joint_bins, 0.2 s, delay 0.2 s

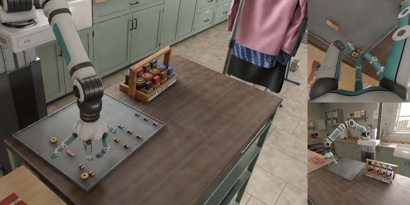R joints 19 58 71 0 51 -3, 684 -214 964, -1 0 -100, 96 -28 -1, 33, tips 0 -24 146, 112 -36 130, 14 19 147, -15 20 147, -113 -36 129. Torso joints 822. Base. Camera 1215 -725 1683, -43 70 -57, 82 57 9

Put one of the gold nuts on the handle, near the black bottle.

131 136 119 129 128 125 53 128 128 128 128 128 128 128 128 128 128 128 128 128 128 128 128 128 128 128
